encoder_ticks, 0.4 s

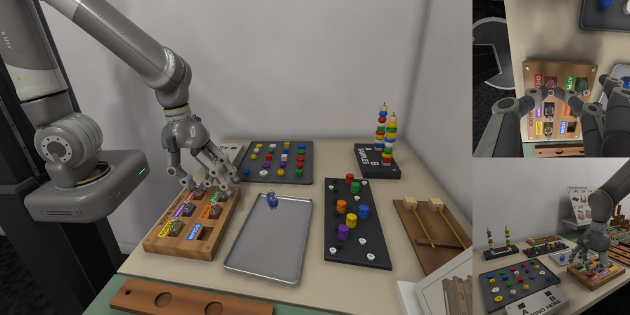R joints -13 -7 -11 142 -15 48 -3, 375 6 62, 6 -1 -100, 99 -10 6, 7, tips 0 -17 175, 30 95 176, 0 13 177, -30 94 176. Torso joints 609. Base. Camera 606 -521 391, -20 88 -43, 98 17 -11
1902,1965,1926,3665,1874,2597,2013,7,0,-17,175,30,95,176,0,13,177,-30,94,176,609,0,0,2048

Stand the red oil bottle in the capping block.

1903,1961,1926,3663,1871,2604,2012,12,0,-20,175,30,95,176,0,17,177,-30,94,176,609,0,0,2048
